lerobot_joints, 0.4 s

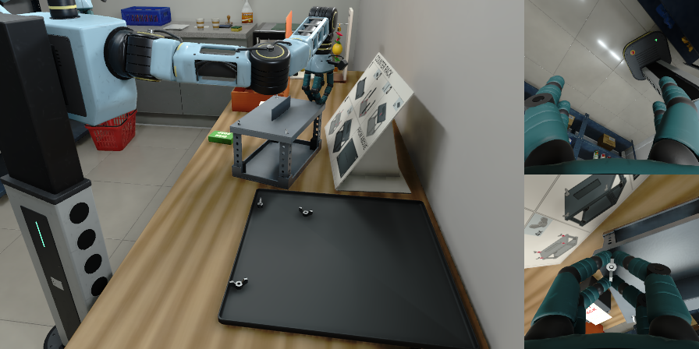R joints 72 71 -57 78 -99 104 20, 480 -495 1032, 0 0 -100, -96 28 0, 0, tips 19 -6 131, 19 8 130, -19 4 130, -19 -6 130. L joints 153 74 -116 127 -55 107 -64, 311 270 1173, 0 0 -100, -48 -88 0, 112, tips 19 66 131, 19 -66 131, -19 -66 131, -19 66 131. Torso joints 714. Base. Camera -597 -903 1404, 76 42 -49, 49 -87 0
{"right_j1.pos": 72.3, "right_j2.pos": 71.2, "right_j3.pos": -57.4, "right_j4.pos": 78.0, "right_j5.pos": -99.0, "right_j6.pos": 104.0, "right_j7.pos": 20.1, "right_grip.pos": 0, "right_thumb_x.pos": 18.5, "right_thumb_y.pos": -6.5, "right_thumb_z.pos": 131.3, "right_index_x.pos": 18.6, "right_index_y.pos": 8.5, "right_index_z.pos": 130.3, "right_middle_x.pos": -18.6, "right_middle_y.pos": 3.8, "right_middle_z.pos": 130.3, "right_ring_x.pos": -18.6, "right_ring_y.pos": -5.9, "right_ring_z.pos": 129.5, "left_j1.pos": 152.9, "left_j2.pos": 73.6, "left_j3.pos": -115.9, "left_j4.pos": 127.5, "left_j5.pos": -55.2, "left_j6.pos": 107.4, "left_j7.pos": -63.6, "left_grip.pos": 100, "left_thumb_x.pos": 18.6, "left_thumb_y.pos": 66.1, "left_thumb_z.pos": 131.0, "left_index_x.pos": 18.6, "left_index_y.pos": -66.1, "left_index_z.pos": 131.0, "left_middle_x.pos": -18.6, "left_middle_y.pos": -66.1, "left_middle_z.pos": 131.0, "left_ring_x.pos": -18.6, "left_ring_y.pos": 66.1, "left_ring_z.pos": 131.0, "t1.pos": 714.3, "forward.pos": 0.0, "left.pos": 0.0, "turn_left.pos": 0.0}

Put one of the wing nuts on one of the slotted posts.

{"right_j1.pos": 70.9, "right_j2.pos": 70.2, "right_j3.pos": -55.1, "right_j4.pos": 76.8, "right_j5.pos": -100.3, "right_j6.pos": 104.6, "right_j7.pos": 78.2, "right_grip.pos": 0, "right_thumb_x.pos": 17.9, "right_thumb_y.pos": 0.2, "right_thumb_z.pos": 128.3, "right_index_x.pos": 18.6, "right_index_y.pos": -4.4, "right_index_z.pos": 124.3, "right_middle_x.pos": -18.6, "right_middle_y.pos": -6.3, "right_middle_z.pos": 125.1, "right_ring_x.pos": -18.6, "right_ring_y.pos": 4.0, "right_ring_z.pos": 124.8, "left_j1.pos": 152.9, "left_j2.pos": 73.6, "left_j3.pos": -115.9, "left_j4.pos": 127.4, "left_j5.pos": -55.2, "left_j6.pos": 107.4, "left_j7.pos": -63.6, "left_grip.pos": 100, "left_thumb_x.pos": 18.6, "left_thumb_y.pos": 66.1, "left_thumb_z.pos": 131.0, "left_index_x.pos": 18.6, "left_index_y.pos": -66.1, "left_index_z.pos": 131.0, "left_middle_x.pos": -18.6, "left_middle_y.pos": -66.1, "left_middle_z.pos": 131.0, "left_ring_x.pos": -18.6, "left_ring_y.pos": 66.1, "left_ring_z.pos": 131.0, "t1.pos": 714.3, "forward.pos": 0.0, "left.pos": -0.1, "turn_left.pos": 0.0}
